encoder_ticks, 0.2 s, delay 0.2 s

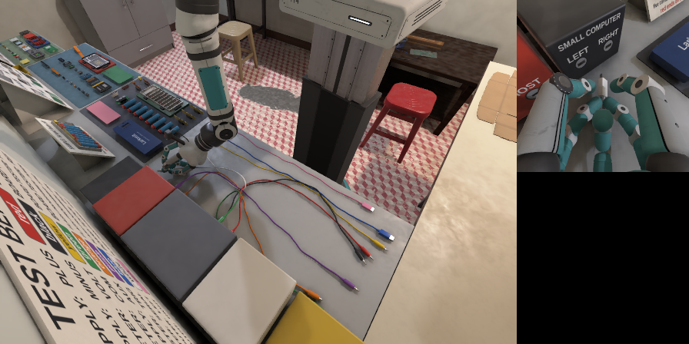R joints 12 84 100 20 -57 146, 593 -183 29, 67 -44 -60, -72 -22 -66, 23, tips 0 -29 146, 28 -9 147, 5 6 146, 12 -17 93, -8 -3 147. Torso joints 940. Base. Camera 717 393 669, -40 -44 -80, -72 70 -3
2180,3003,3181,2280,1402,3714,23,0,-29,146,28,-9,147,5,6,146,12,-17,93,-8,-3,147,940,0,0,2048

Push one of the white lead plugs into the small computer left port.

2179,2990,3237,2406,1382,3748,21,0,-29,146,28,-9,147,4,5,145,12,-17,93,-6,-2,145,940,0,0,2048
